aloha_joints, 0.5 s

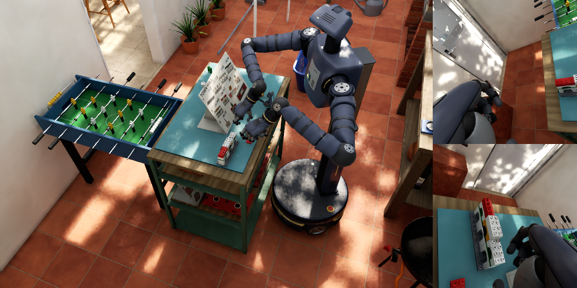R joints 78 23 -96 114 39 -76 80, 477 22 1045, 1 0 -100, 94 33 0, 26, tips 16 17 112, 17 72 107, 6 44 73, -10 40 65, -22 39 59. L joints 81 74 -63 126 71 -83 50, 477 300 1229, 0 0 -100, -100 0 0, 35, tips 15 -12 111, 15 -81 112, 6 -43 74, -10 -40 66, -21 -39 59. Torso joints 839. Base. Camera 702 1341 2437, -3 -65 -76, -99 13 -7
[1.421, 1.297, -1.096, 2.198, 1.238, -1.450, 0.874, 0.37, 0.015, -0.012, 0.111, 0.015, -0.081, 0.112, 0.006, -0.043, 0.074, -0.010, -0.040, 0.066, -0.021, -0.039, 0.059, 1.368, 0.399, -1.684, 1.987, 0.679, -1.318, 1.389, 0.27, 0.016, 0.017, 0.112, 0.017, 0.072, 0.107, 0.006, 0.044, 0.073, -0.010, 0.040, 0.065, -0.022, 0.039, 0.059, 0.839, 0.000, 0.000, 0.000]

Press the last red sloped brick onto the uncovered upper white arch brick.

[1.421, 1.297, -1.096, 2.198, 1.236, -1.449, 0.874, 0.37, 0.015, -0.012, 0.111, 0.015, -0.081, 0.112, 0.006, -0.043, 0.073, -0.010, -0.040, 0.066, -0.021, -0.039, 0.060, 1.395, 0.686, -1.837, 2.100, 0.798, -0.803, 0.780, 0.28, 0.016, 0.018, 0.107, 0.016, 0.076, 0.108, 0.006, 0.043, 0.074, -0.010, 0.040, 0.066, -0.021, 0.039, 0.060, 0.839, 0.000, 0.000, 0.001]
